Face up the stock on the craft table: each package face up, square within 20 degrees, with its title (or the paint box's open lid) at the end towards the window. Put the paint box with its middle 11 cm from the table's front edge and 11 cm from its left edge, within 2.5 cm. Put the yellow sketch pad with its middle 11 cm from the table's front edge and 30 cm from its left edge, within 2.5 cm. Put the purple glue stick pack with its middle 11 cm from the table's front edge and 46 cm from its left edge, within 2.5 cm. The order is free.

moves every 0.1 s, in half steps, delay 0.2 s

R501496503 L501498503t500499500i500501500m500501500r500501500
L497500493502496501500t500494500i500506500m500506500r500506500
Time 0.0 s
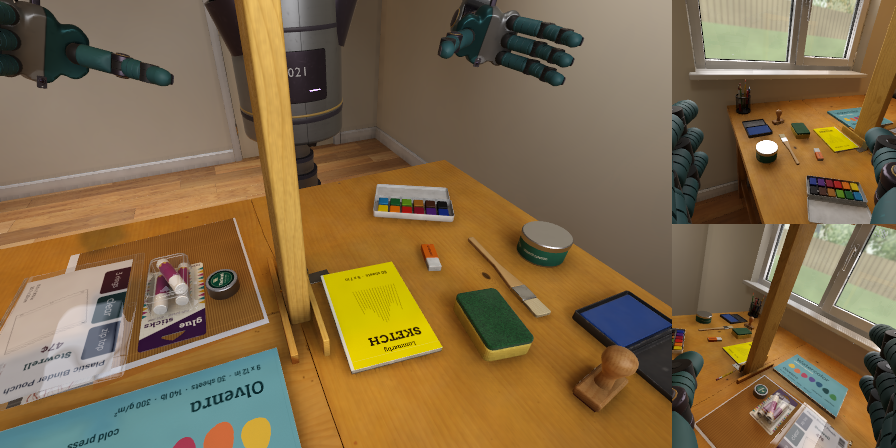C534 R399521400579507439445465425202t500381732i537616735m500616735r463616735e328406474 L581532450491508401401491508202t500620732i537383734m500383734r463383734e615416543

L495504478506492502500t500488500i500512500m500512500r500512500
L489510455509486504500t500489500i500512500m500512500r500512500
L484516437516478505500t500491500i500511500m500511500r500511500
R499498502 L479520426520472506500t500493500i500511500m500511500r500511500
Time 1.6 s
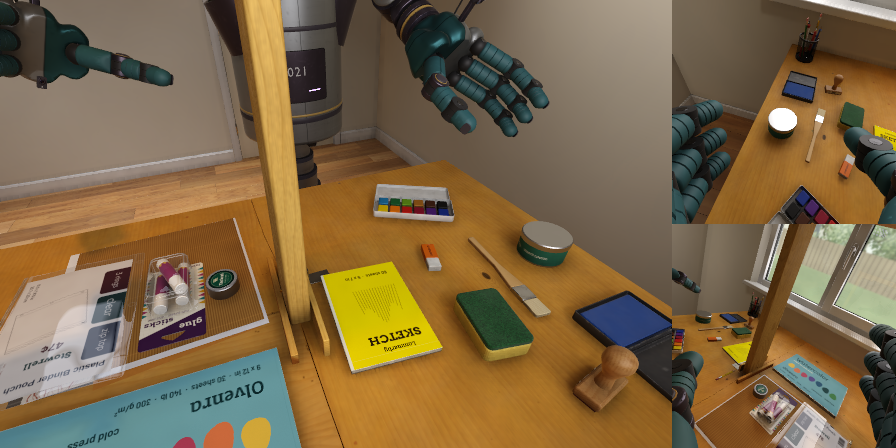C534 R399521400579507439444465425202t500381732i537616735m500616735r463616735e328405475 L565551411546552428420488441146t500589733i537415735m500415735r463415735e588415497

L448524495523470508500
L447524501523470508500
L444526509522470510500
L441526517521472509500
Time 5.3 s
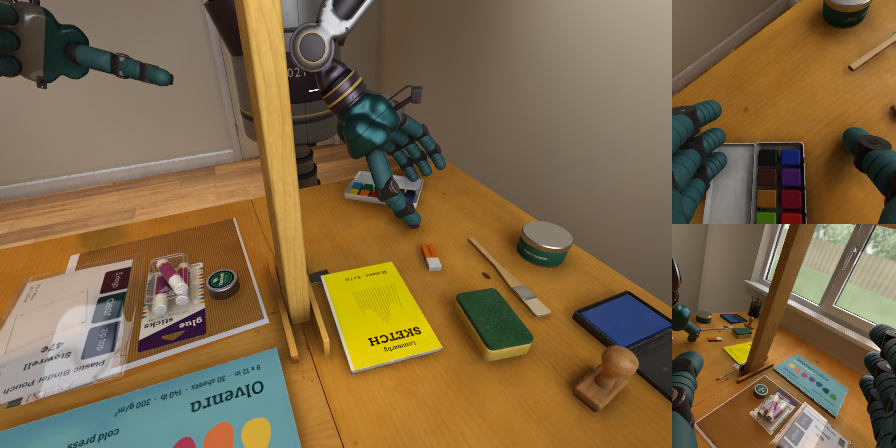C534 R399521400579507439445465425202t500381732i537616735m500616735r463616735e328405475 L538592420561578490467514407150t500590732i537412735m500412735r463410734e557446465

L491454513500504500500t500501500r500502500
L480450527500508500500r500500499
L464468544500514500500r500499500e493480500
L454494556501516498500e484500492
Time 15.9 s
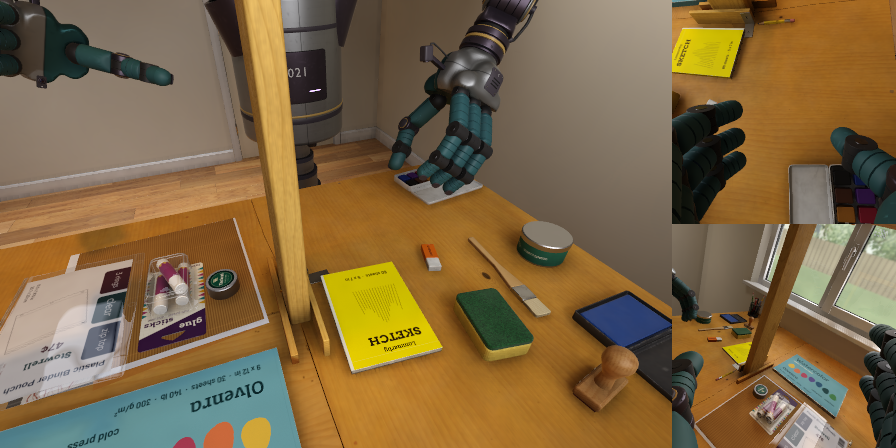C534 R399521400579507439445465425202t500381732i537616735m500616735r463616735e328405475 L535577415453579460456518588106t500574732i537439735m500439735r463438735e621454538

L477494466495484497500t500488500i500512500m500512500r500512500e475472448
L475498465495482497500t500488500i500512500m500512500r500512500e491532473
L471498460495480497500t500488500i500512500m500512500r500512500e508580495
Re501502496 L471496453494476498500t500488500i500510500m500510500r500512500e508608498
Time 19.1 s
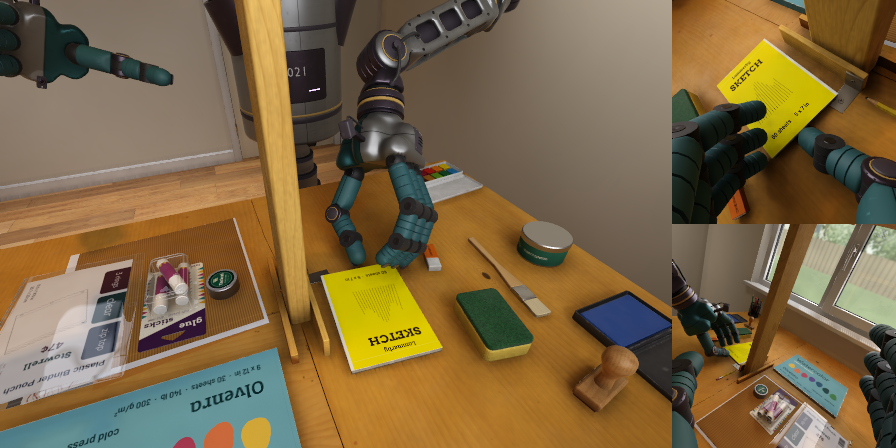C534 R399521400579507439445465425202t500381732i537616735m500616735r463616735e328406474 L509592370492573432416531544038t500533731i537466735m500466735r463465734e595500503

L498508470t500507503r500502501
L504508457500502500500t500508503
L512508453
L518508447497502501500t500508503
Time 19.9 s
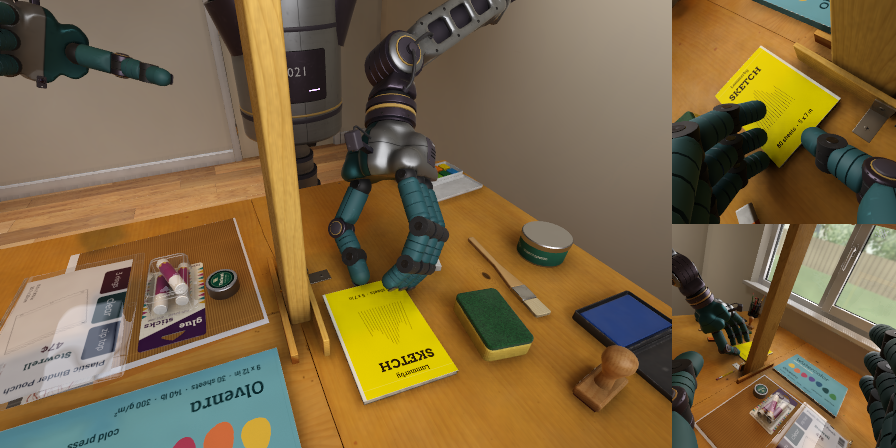C534 R399521400579507439445465425202t500381732i537616735m500616735r463616735e328405474 L511592356489574434417530547042t500537732i537466735m500466735r463468735e591496495

L513510477498500496500r500499500
Lt500505502
Lt500504502
Lt500503501
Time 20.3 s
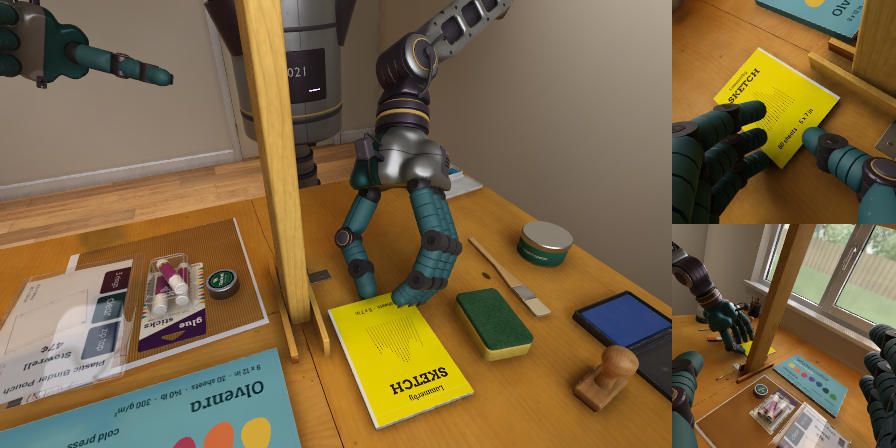C534 R399521400579507439445465425202t500381732i537616735m500616735r463616735e328405474 L513592349488574434417529548043t500538732i537466735m500466735r463467735e588493492

hold
L507506500
L508500503t500502501
L508488503
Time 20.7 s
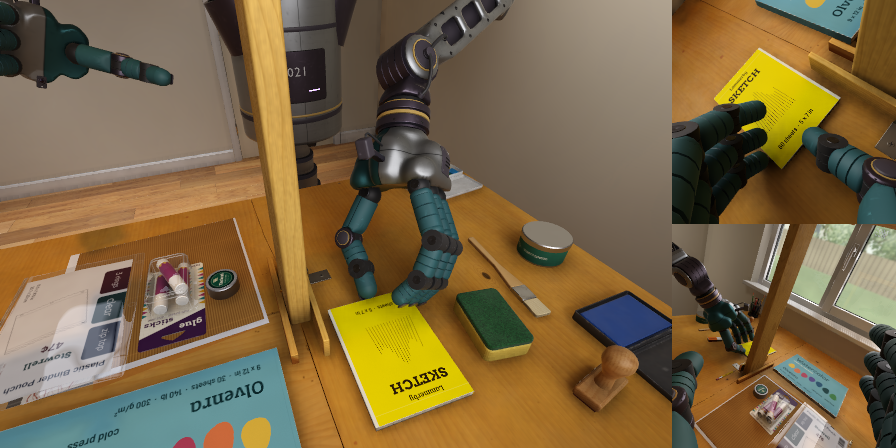C534 R399521400579507439445465425202t500381732i537616735m500616735r463616735e328405474 L513592349488574434417529548043t500538732i537466735m500466735r463467735e588493492

L504474501
L499454490t500499500
L494440480t500498499i500499500m500499500r500499500
L491438458500502500500t500503499i500493500m500493500r500493500
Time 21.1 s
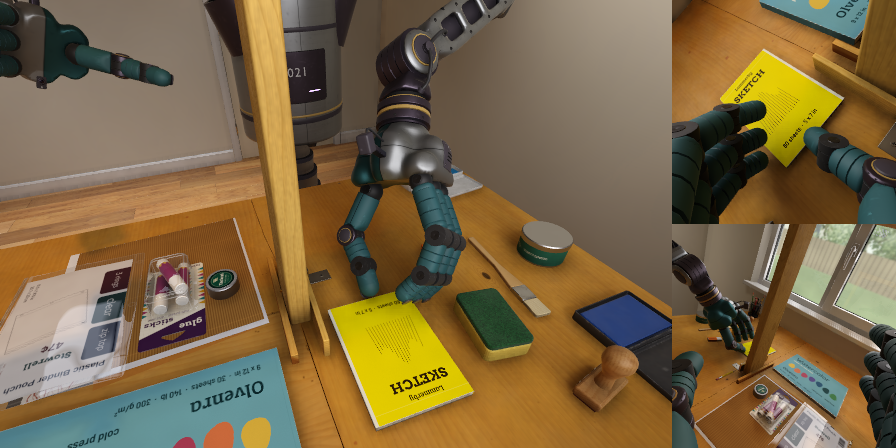C534 R399521400579507439445465424202t500381732i537616735m500616735r463616735e328405475 L514589349489574433417531547045t500540733i537466735m500466735r463467735e589492492

L489444436501506503500t500509499i500488500m500488500r500488500
L487458413502508504500i500490500m500490500
L485470402501510506500
L481484397500510507500
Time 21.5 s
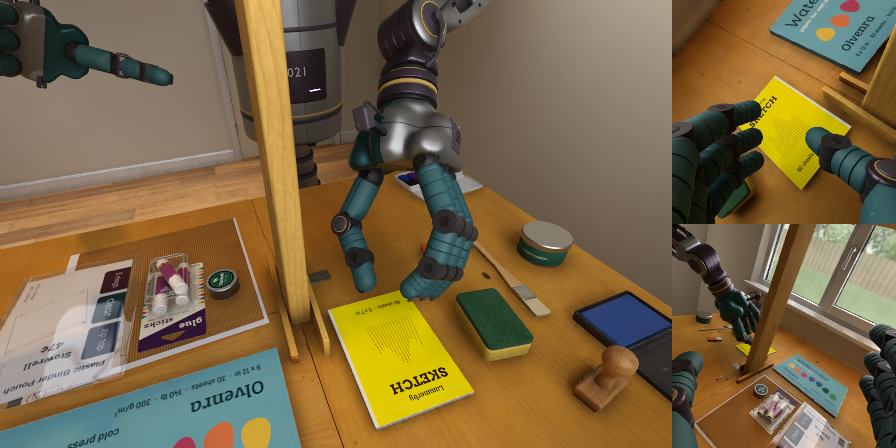C534 R399521400579507439444465425202t500381732i537616735m500616735r463616735e328405475 L512578338487574434418530549058t500544732i537458735m500458735r463458735e586484486

L486494398500510507500e408516440
L485510409e401538447
L489528426496502502500
L490536450
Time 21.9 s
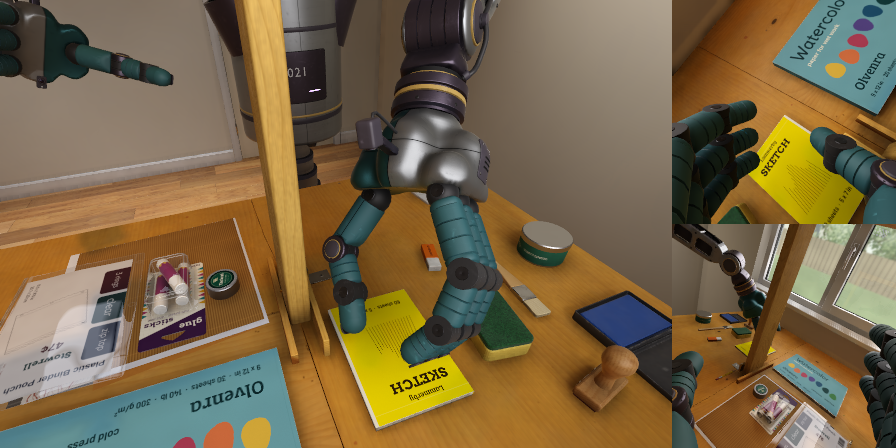C534 R399521400579507439444465425202t500381732i537616735m500616735r463616735e328405475 L508577317478575438421524557065t500548732i537455735m500455735r463454735e570481473

L498534470494498498500
L499520487
L502506497
R502496504
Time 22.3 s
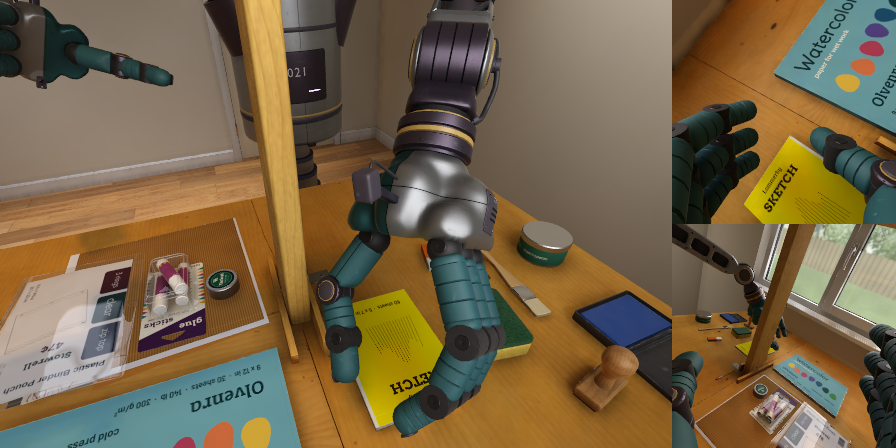C534 R399521400579507439444465425202t500381732i537616735m500616735r463616735e328405475 L505584307476575438422523559065t500548732i537455735m500455735r463454735e553489466

hold
L502498504
L501506503
L501518503
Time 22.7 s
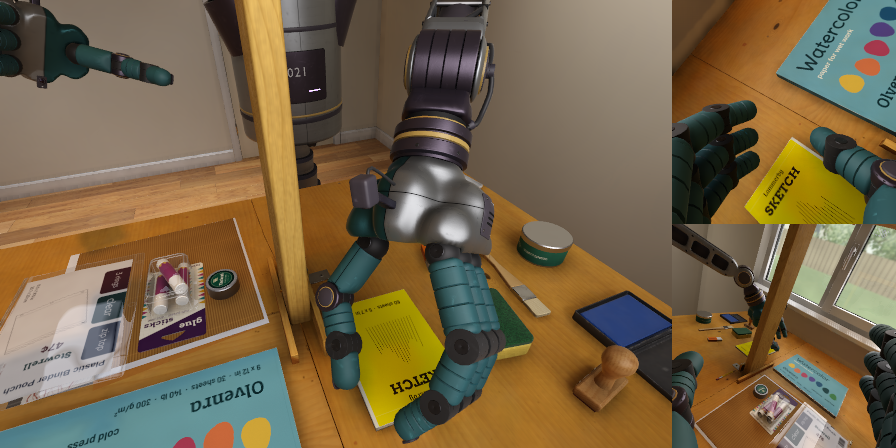C534 R399521400579507439445465425202t500381732i537616735m500616735r463616735e328405475 L505584306477574437422524557065t500548732i537455735m500455735r463454735e553489466

L498528503
R501496503 L501530503
L501526503
L502524504
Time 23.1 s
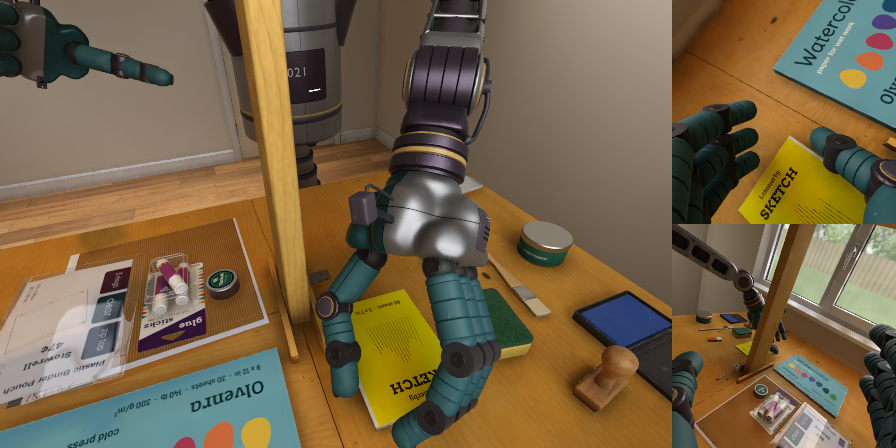C534 R399521400579507439445465425202t500381732i537616735m500616735r463616735e328405475 L505589306477574437422524558065t500548732i537455735m500455735r463454735e551491466

L501514503
hold
L502510504
Lr500500499
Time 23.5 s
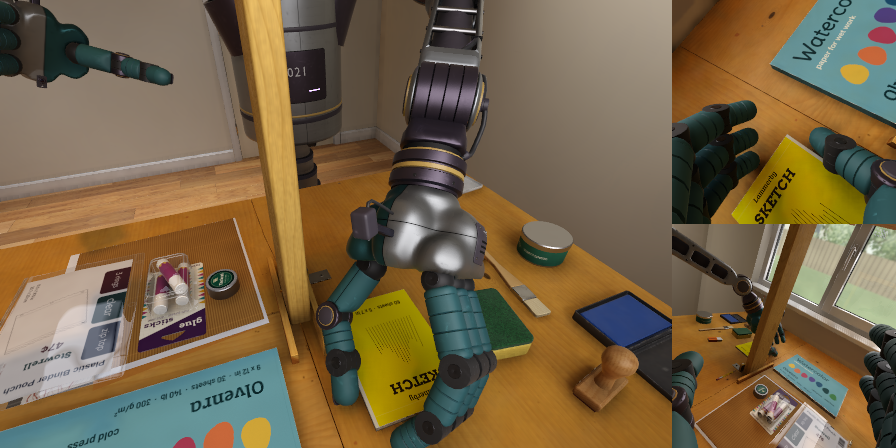C534 R399521400579507439445465425202t500381732i537616735m500616735r463616735e328405475 L505592306476574437421523557064t500547732i537455735m500455735r463454735e548494466

Lt500502501
L506508513498500496500
L510506525r500501500
L518506543499504497500t500503501e550506523
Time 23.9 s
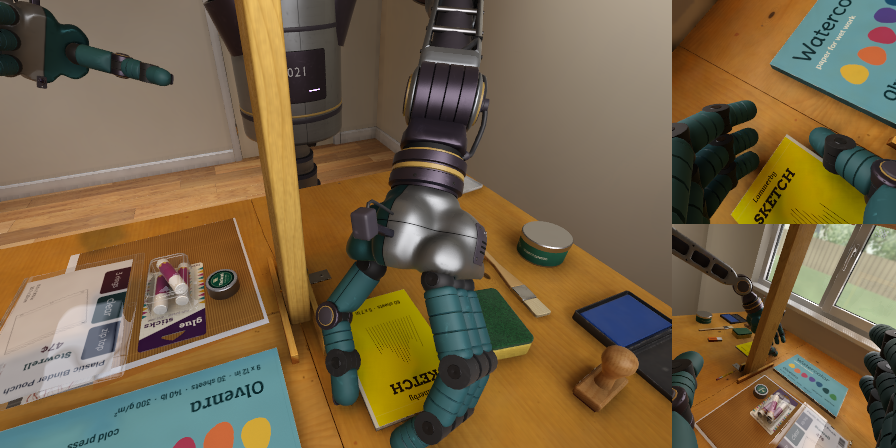C534 R399521400579507439445465425202t500381732i537616735m500616735r463616735e328405475 L505592306476574437421523557064t500547731i537455735m500455735r463454734e548494466

L521506556501510496500t500505501e559510531
L518506567502514497500
L513508571501514498500t500506501
L510508573503514499500t500507501
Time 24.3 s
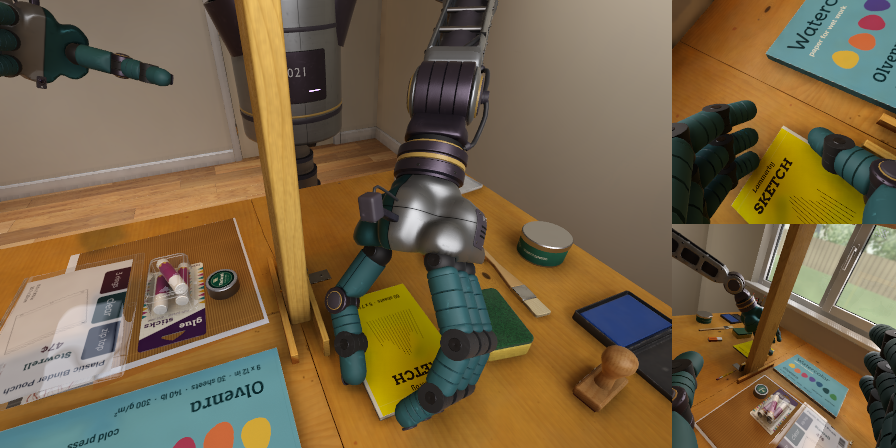C534 R399521400579507439445465424202t500381732i537616735m500616735r463616735e328405475 L507592314475573436423525559062t500545731i537455735m500455735r463454734e559494471

L505508573504512498500
L501508575504510498500t500508501e547502533
L497510577504508498500e545504534
L495510585t500508502e547504538
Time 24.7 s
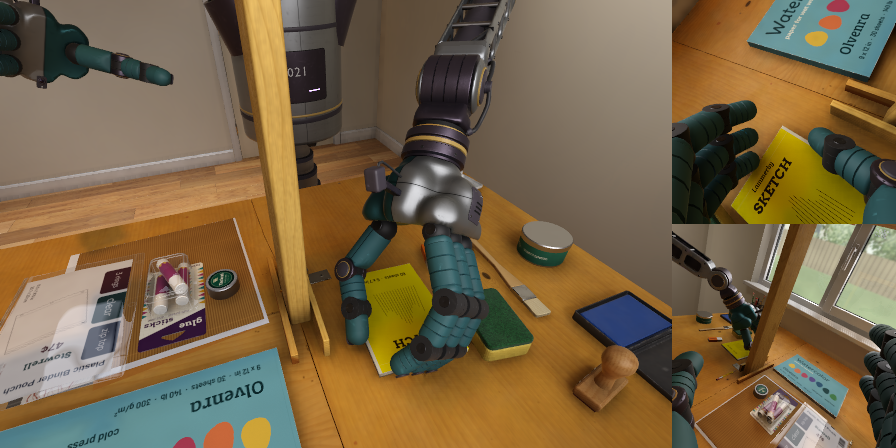C534 R399521400579507439445465424202t500381732i537616735m500616735r463616735e328405475 L509592328471572438427526564063t500546731i537455735m500455735r463454734e574492479

L491512594504506498500t500508502
L488512599t500509502
L486514603504506501500
L484514602t500510502e541518551
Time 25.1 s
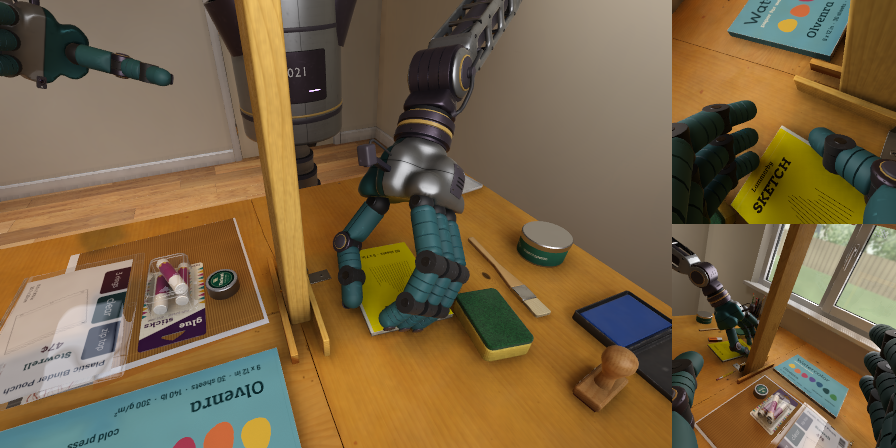C534 R399521400579507439445465424202t500381732i537616735m500616735r463616735e328405475 L508592344470572438429526565063t500546731i537455735m500455735r463454734e585492488

L487516601e537522553
L486516603t500510502e533526555
L490516603504502498500t500511502
L492518604504498498500
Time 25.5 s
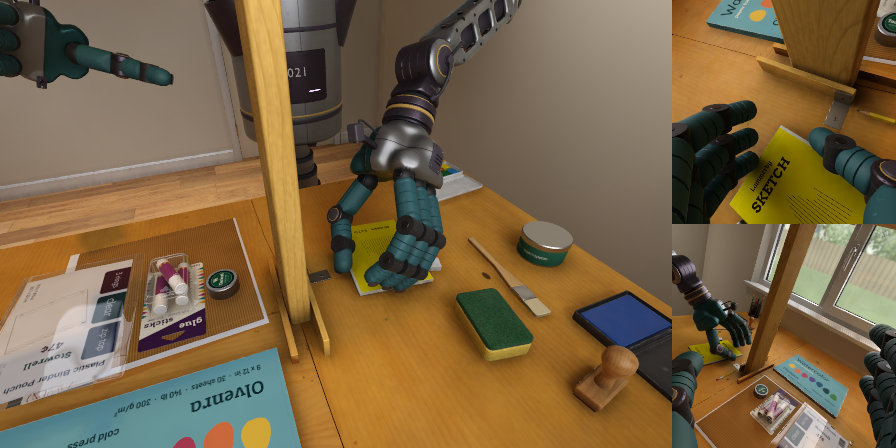C534 R399521400579507439445465424202t500381732i537616735m500616735r463616735e328405475 L505592363468572438429525566063t500546731i537455735m500455735r463454734e595496501

L494518604504494498500
L499520604504490498500t500512503r500502501
L502520604504488498500
L501520601504486498500t500513503
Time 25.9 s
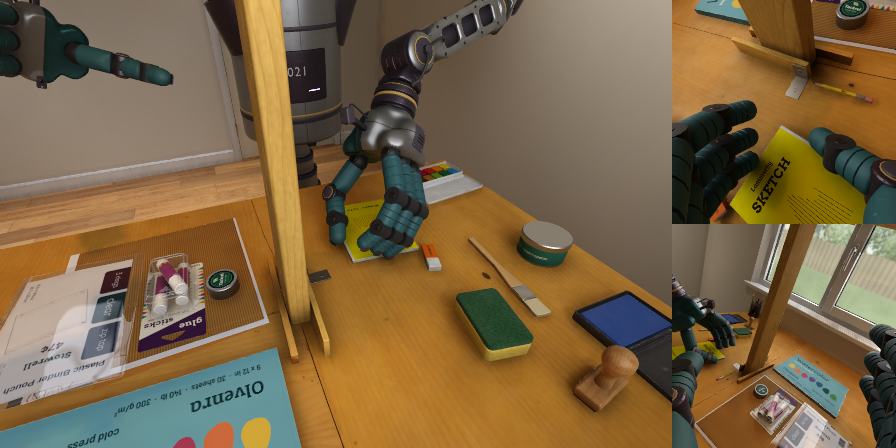C534 R399521400579507439445465424202t500381732i537616735m500616735r463616735e328406474 L503592383471572437427525563063t500546731i537455735m500455735r463454734e602504516

L504522596505486496500
L502522580505490496500t500514502r500502499
L504522560503494495500
L502522537503496495500t500514502
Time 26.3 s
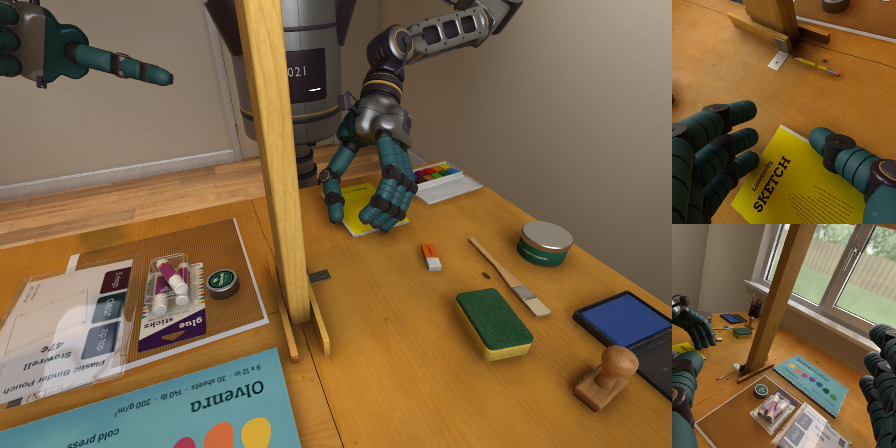C534 R399521400579507439445465424202t500381732i537616735m500616735r463616735e328406474 L503591401477572435420524555064t500546732i537455735m500455735r463454736e605515532

L503522521
Lt500515502
Lr500503499
Lt500516502
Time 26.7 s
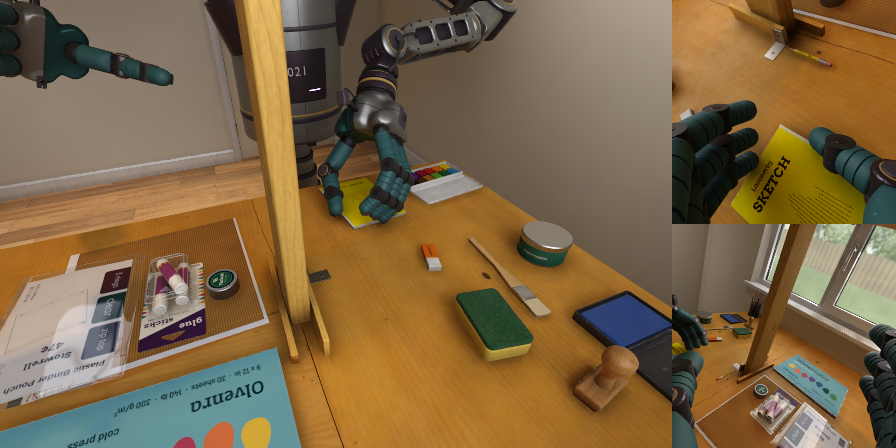C534 R399521400579507439445465424202t500381732i537616735m500616735r463616735e328406474 L503591406479572434418524552063t500546732i537455735m500455735r463453735e604519539

L503516509
L501510506t500516502r500504499
L500498507
L501484510r500503500
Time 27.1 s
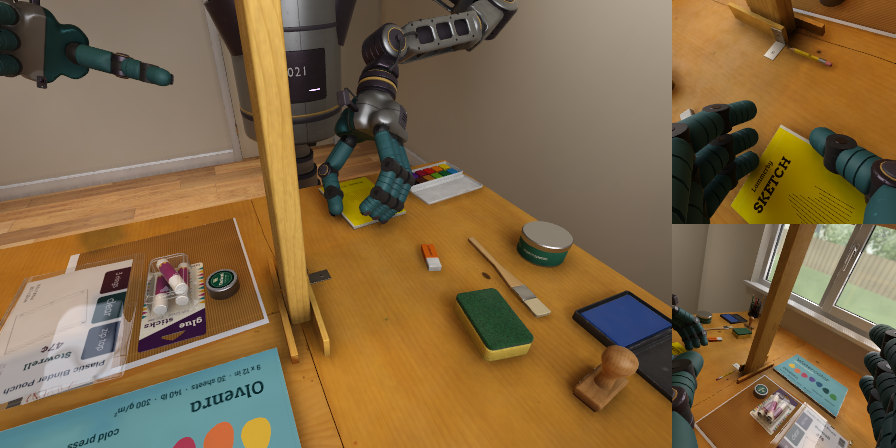C534 R399521400579507439445465425202t500381732i537616735m500616735r463616735e328405474 L504591406479572434418524552065t500548732i537455735m500455735r463454734e605519538

L494464506r500501500e507474478
L482446498t500499500i500501500m500501500e501474465
L461438494501496498500t500494499i500499500m500499500r500498501e484490447
L438442493502488501500t500496499i500494500m500494500r500492501e462512430
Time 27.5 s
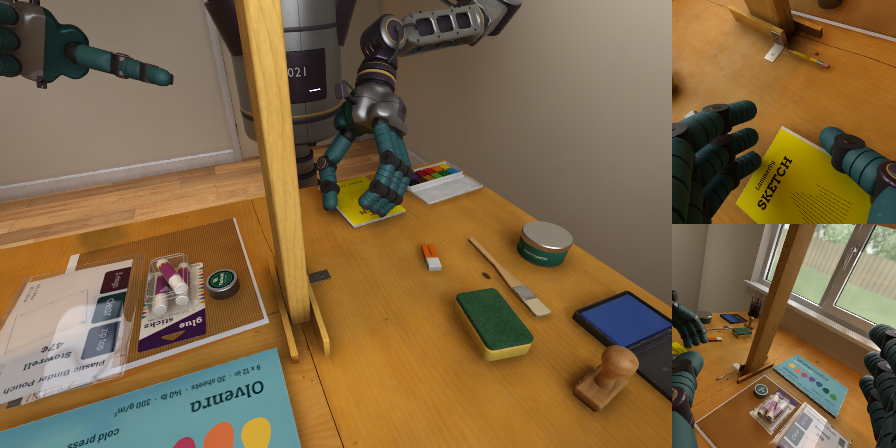C534 R399521400579507439445465425202t500381732i537616735m500616735r463616735e328405475 L503587407480573435419525553078t500561733i537455735m500455735r463457734e606516536

L412452495503480502500t500501499i500490500m500490500r500488501e445506397
L397466497503474502500t500503499i500490500m500490500r500489500e423512380
L389474494503472502500e398532381
L387480491502470504500
